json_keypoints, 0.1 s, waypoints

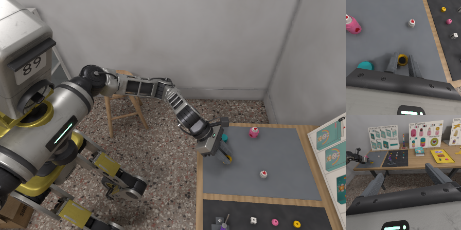R 260 -324 286, 89 34 -29, 39 -91 13, 110. L 562 200 25, 69 -3 -72, -5 -100 0, 26. Base. Camera 568 -222 691, -29 60 -74, 93 37 -6
{"right": {"points": [152.7, -365.3, 320.8, 234.6, -265.2, 277.4, 285.3, -383.7, 294.6]}, "left": {"points": [478.9, 203.2, 111.6, 561.1, 176.4, 25.2, 563.3, 222.7, 25.3]}, "base": [0.0, 0.0, 0.000]}

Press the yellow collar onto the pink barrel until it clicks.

{"right": {"points": [152.7, -365.8, 320.4, 234.7, -265.8, 277.0, 285.4, -384.2, 294.2]}, "left": {"points": [493.7, 219.3, 151.5, 576.4, 199.7, 65.2, 577.7, 232.8, 65.3]}, "base": [0.3, -0.1, -0.001]}
